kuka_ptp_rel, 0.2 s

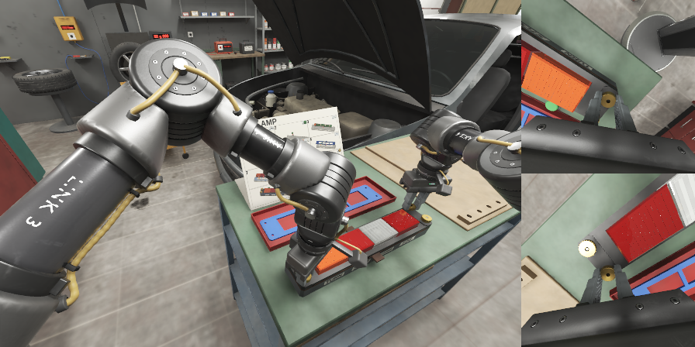R joints 101 16 -145 35 -64 48 107, 690 -401 68, 0 0 -100, -14 99 0, 23. L joints 115 -13 -117 101 -54 18 -104, 419 -60 67, 0 0 -100, -80 61 0, 23. Torso joints 764. Base. Camera 137 10 556, 80 10 -59, 12 -99 0

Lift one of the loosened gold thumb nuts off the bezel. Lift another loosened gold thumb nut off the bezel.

R: PTP_REL {A1 0.12, A2 0.17, A3 0.24, A4 0.58, A5 0.20, A6 -0.41, A7 -23.27}
R: GRIP(0.0)
L: PTP_REL {A1 -2.14, A2 0.80, A3 2.59, A4 -0.48, A5 -3.76, A6 -1.15, A7 22.33}
L: GRIP(0.0)
SET_torso({t1 0.8})
